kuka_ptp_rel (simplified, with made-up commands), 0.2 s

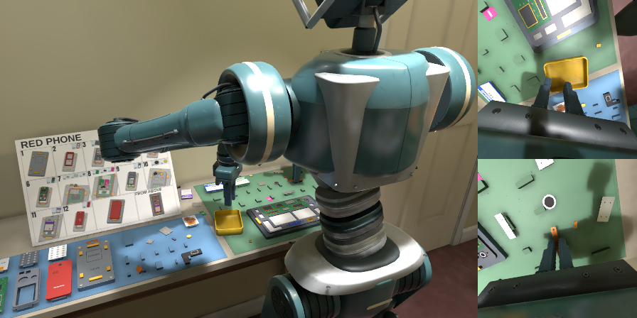R joints 85 26 -125 81 -89 52 -23, 482 -163 19, 0 0 -100, 98 -19 0, 8. L joints 65 44 -93 119 64 -81 -51, 345 144 82, 0 0 -100, -79 62 0, 25. Torso joints 473. Base. Camera -518 461 656, 84 -34 -44, -37 -93 0

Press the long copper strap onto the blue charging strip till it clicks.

R: PTP_REL {A1 1.28, A2 0.70, A3 0.06, A4 2.05, A5 -0.22, A6 0.67, A7 1.05}
R: GRIP(0.2)
L: PTP_REL {A1 0.00, A2 0.04, A3 -0.01, A4 0.11, A5 -0.05, A6 -0.02, A7 0.08}
